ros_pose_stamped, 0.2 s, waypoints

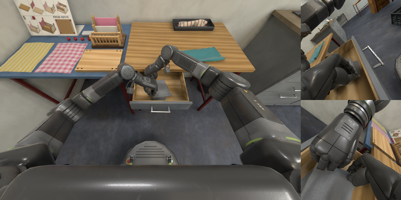R 557 -6 762, -5 -6 -100, 3 100 -6, 1, tips 15 36 124, 21 52 126, 4 52 125, -13 47 122, -27 49 109. L 456 -10 763, -4 -12 -99, -7 99 -11, 0, tips 14 -37 125, 21 -52 126, 4 -50 127, -13 -48 122, -27 -49 109. Base. Head 0 54. Camera 119 0 1291, 49 0 -87, 0 -100 0
right_pose: {position: {x: 0.5574, y: -0.0061, z: 0.7624}, orientation: {x: -0.017, y: -0.999, z: 0.030, w: 0.025}}
right_gripper: {position: 0.0006}
right_thumb: {thumb_x: 0.0147, thumb_y: 0.0364, thumb_z: 0.1241}
right_index: {index_x: 0.0209, index_y: 0.0523, index_z: 0.1257}
right_middle: {middle_x: 0.0040, middle_y: 0.0517, middle_z: 0.1246}
right_ring: {ring_x: -0.0128, ring_y: 0.0468, ring_z: 0.1216}
right_little: {little_x: -0.0272, little_y: 0.0492, little_z: 0.1093}
left_pose: {position: {x: 0.4557, y: -0.0101, z: 0.7630}, orientation: {x: 0.035, y: -0.998, z: 0.058, w: 0.021}}
left_gripper: {position: 0.0000}
left_thumb: {thumb_x: 0.0140, thumb_y: -0.0370, thumb_z: 0.1252}
left_index: {index_x: 0.0209, index_y: -0.0519, index_z: 0.1257}
left_middle: {middle_x: 0.0039, middle_y: -0.0495, middle_z: 0.1266}
left_ring: {ring_x: -0.0128, ring_y: -0.0480, ring_z: 0.1221}
left_little: {little_x: -0.0273, little_y: -0.0493, little_z: 0.1094}
base: {forward: 0.0000, left: 0.0000, turn_left: 0.000}
head: {pan: 0.000, tilt: 0.949}

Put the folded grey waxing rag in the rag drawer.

right_pose: {position: {x: 0.5573, y: 0.0293, z: 0.7358}, orientation: {x: -0.018, y: -0.999, z: 0.039, w: 0.024}}
right_gripper: {position: 0.0000}
right_thumb: {thumb_x: 0.0162, thumb_y: 0.0501, thumb_z: 0.1196}
right_index: {index_x: 0.0201, index_y: 0.0428, index_z: 0.1220}
right_middle: {middle_x: 0.0043, middle_y: 0.0482, middle_z: 0.1230}
right_ring: {ring_x: -0.0127, ring_y: 0.0467, ring_z: 0.1216}
right_little: {little_x: -0.0272, little_y: 0.0497, little_z: 0.1092}
left_pose: {position: {x: 0.4553, y: 0.0260, z: 0.7361}, orientation: {x: 0.034, y: -0.997, z: 0.066, w: 0.022}}
left_thumb: {thumb_x: 0.0163, thumb_y: -0.0551, thumb_z: 0.1192}
left_index: {index_x: 0.0205, index_y: -0.0442, index_z: 0.1225}
left_middle: {middle_x: 0.0043, middle_y: -0.0432, middle_z: 0.1230}
left_ring: {ring_x: -0.0126, ring_y: -0.0476, ring_z: 0.1216}
left_little: {little_x: -0.0271, little_y: -0.0500, little_z: 0.1093}
base: {forward: 0.0004, left: 0.0000, turn_left: 0.000}
head: {pan: 0.016, tilt: 0.947}
